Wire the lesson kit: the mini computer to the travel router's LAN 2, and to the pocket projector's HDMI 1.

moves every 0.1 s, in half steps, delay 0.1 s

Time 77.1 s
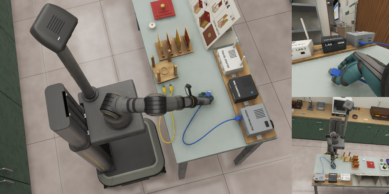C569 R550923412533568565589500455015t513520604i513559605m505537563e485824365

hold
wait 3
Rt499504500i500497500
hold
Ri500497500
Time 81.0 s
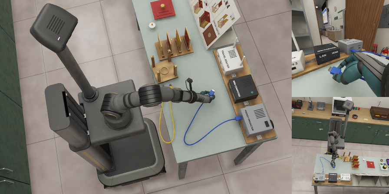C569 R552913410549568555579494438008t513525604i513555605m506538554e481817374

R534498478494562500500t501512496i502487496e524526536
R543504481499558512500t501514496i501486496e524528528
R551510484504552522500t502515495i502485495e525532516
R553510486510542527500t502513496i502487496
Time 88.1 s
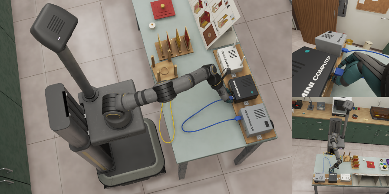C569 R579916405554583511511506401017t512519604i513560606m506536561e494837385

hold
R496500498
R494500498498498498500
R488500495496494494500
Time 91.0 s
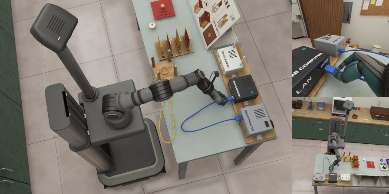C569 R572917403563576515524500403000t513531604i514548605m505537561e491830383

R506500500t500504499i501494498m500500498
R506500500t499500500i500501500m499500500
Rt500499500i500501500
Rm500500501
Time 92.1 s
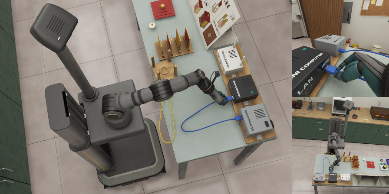C569 R572917403563577515524500403000t512530604i513549605m505537562e491830383

R512494507t502503499i501497499
Rt502506498i501491498m500500497
Rt503506498
hold
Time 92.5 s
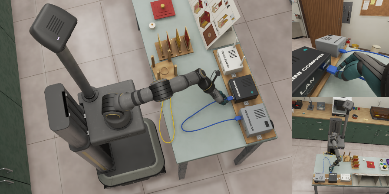C569 R573916404562577515523500403000t510533604i513552606m505537562e491831384

Rm500500497
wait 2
Rt503506498i502490497m500500497
R512498507t503510496i502486495
R511498509t504515495i504481493
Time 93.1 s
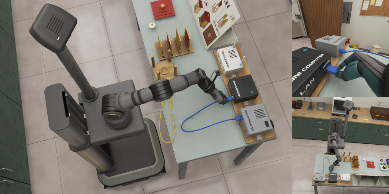C569 R573916404562577514523500403000t511534604i513551606m505537557e491831384

R513496513t504515494m500500498
R515498513m500500498
R517496515i500480492m500500498
Rm500500498
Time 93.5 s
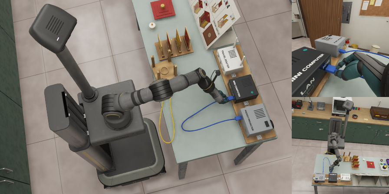C569 R573916404562577514522500402000t513535604i518552607m505537555e491831384

hold
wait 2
R519498511
R521498510
R522498508
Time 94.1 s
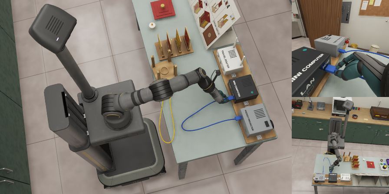C569 R573916404562577513521500402000t513535604i518551607m505538553e491831384

R524498506
R521498510
R521498514
R521496516
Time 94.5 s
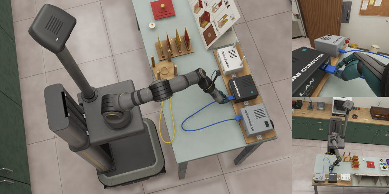C569 R573916404562577514521500402000t513534604i518550606m505537553e491831384

R521494514
R521494512
R521496510
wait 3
R521496514
R521496518
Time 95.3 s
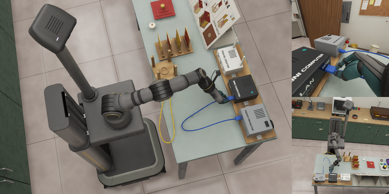C569 R573916404562577514521500402000t513534604i518550606m505537553e492831384

hold
hold
hold
R521496514
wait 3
R510498507500496498500t501513495i498483493m500500501
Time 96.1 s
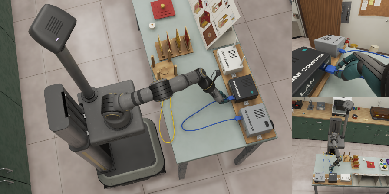C569 R573916404562577513521500402000t513534604i518550606m505537553e492831384

R498500500500500500500t500504498i497489496m500499504
R494502498t500494500i496500498m500501506
Rt501491500i498503499m500500508
R494498498t500491501i498505500m500500507
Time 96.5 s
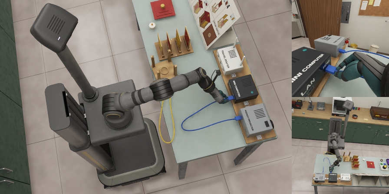C569 R573916404562577513520500402000t513532604i514549605m505537556e491831384

R496494498t500494501m500499505
R494488498t500498500m500500504
R490478495
R482462495m500500501
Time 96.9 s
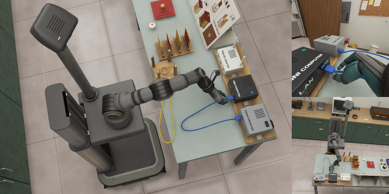C569 R572916404562577513521500402008t513525605i513554605m505536563e491829384

R476448494i500499500m500500499
R476450494
R482460495
R490478497m500500499
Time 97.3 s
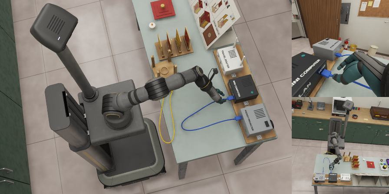C569 R568908403562577513521500402008t513525604i513554606m505537563e486823382

hold
hold
hold
Rt500499500i500502500
Rt500492502i500511502m499501510
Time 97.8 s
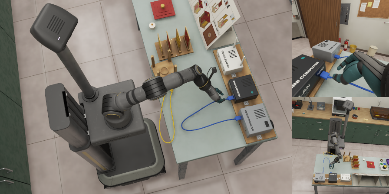C569 R566905402562577513521500402007t513525604i513553605m505537563e484821382

Rt500479502i503523502m499509527
Rt500470500i505528500m499533539
Rt500473497i504523497m500551531
Rt500483497i505514497m501538515
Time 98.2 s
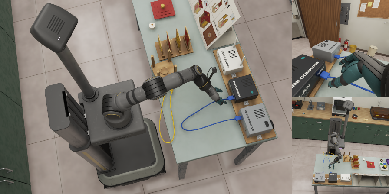C569 R566905402562577513521500402041t513507606i515575608m504545590e484821382

Rm501523502
Rm501510499
hold
hold
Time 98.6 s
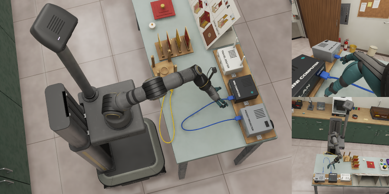C569 R566905402562577513521500402081t513490603i520588605m505588605e484821382

R498498502504506498500t500505501i500495501m500493500
R494498506510512497500t500510501i500489501m500487500
R485498513519522493500t500513501i500488500m500487500
R479498519527530490500t500512500i500489499m500488500
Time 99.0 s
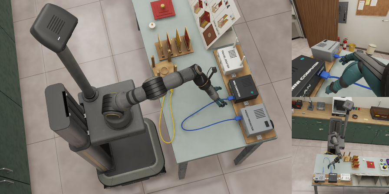C569 R566905403564576513516503401071t513497605i520580606m505580605e484821382

R472496524535538488500t500511500i500489500m500488500
R470496528539544487500t500511500i500487500m500488500
R468496530541546485500t500512500i500488500m500488500e500500502
R468498532541546485500t500511500i500489500m500489500
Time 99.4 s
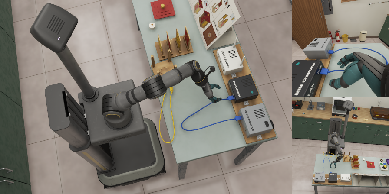C569 R561904407572568512493524403042t513511605i520565605m505565605e484820383

R468498530541546485500t500510500i500495500m500495500
R468498530541548485500t500503500i500496500m500496500
R468496532541548485500t500504500
R470496532541548485500t500503499i500497500m500497500
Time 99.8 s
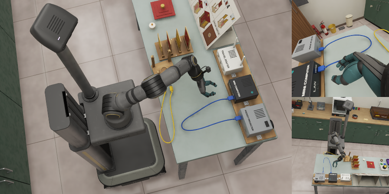C569 R556904412580559507473547416025t513520605i520558605m505558605e484820384

R470496532543546485500t500502500i500499500m500499500
R470496530543546485500
R468496530541546487500
R470496530541546487500
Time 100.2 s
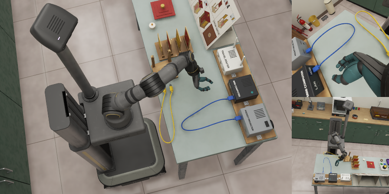C569 R550903418586550497457570442021t513522605i520556605m505556605e482819385

R470496532541548485500
R470496532543548485500
R470496532541546485500
R470496530541544487500
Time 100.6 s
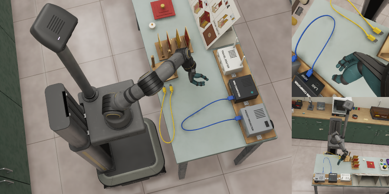C569 R544902424587545481452586481021t513522605i520556605m505556605e480817386

R466496524538534495500
R459498513536520503500
R452498499531498514500
R445502486526480524500e468472440
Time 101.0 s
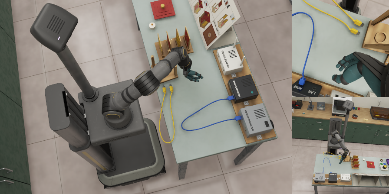C569 R537901428584548476454588511021t513522605i520556605m505556605e477813385

R440504476522464532500e471480424
R436506471520456535500
R436506469519452537500
R436506471521450540500
